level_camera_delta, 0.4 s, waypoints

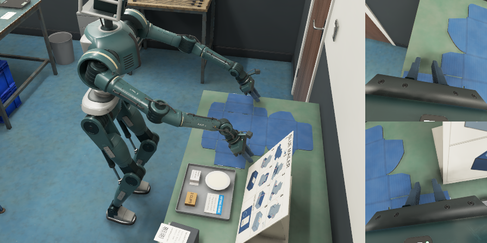R 303 1246 1219, 61 78 -13, -22 1 -97, 30. L 406 1249 1678, 62 77 -16, -22 -2 -98, 30. Base. Camera 2080, 0 65 76, 100 1 0

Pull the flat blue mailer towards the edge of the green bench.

R499520499500500499500 L499521501500500499500 B500500500
